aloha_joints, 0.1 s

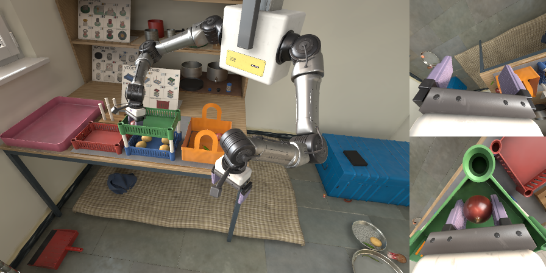R joints 54 55 -78 100 57 -68 -132, 515 -321 184, 21 0 -98, 1 -100 0, 49. L joints 39 31 -26 93 45 -115 26, 550 301 287, 0 0 -100, 0 -100 0, 94. Torso joints 481. Base. Camera 903 498 813, -58 -51 -63, -68 73 4
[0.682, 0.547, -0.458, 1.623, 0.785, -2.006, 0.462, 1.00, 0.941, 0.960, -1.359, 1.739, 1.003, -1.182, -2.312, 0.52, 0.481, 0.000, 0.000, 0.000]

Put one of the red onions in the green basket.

[0.682, 0.547, -0.458, 1.623, 0.785, -2.006, 0.462, 1.00, 0.940, 0.961, -1.359, 1.743, 1.001, -1.183, -2.309, 0.65, 0.481, 0.000, 0.000, 0.000]
